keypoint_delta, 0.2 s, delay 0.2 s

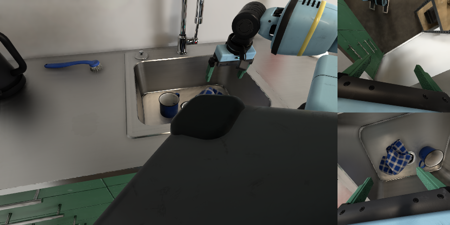R 197 386 541, -5 98 21, -98 -2 -18, 110. L -459 169 -180, 0 100 0, -57 0 -82, 110. Camera 609, 0 73 69, 100 0 0

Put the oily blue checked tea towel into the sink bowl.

R503457484500501500500501500 L500500500
